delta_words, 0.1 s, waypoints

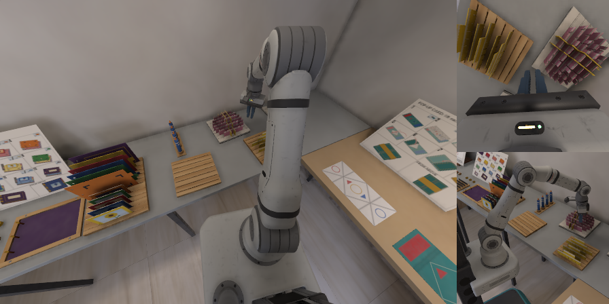R 116 523 646, -1 100 1, -91 -1 41, 10. Camera 1482, 0 79 61, 100 0 0

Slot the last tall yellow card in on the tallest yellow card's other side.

R right 28 down 2 near 13 cw 9
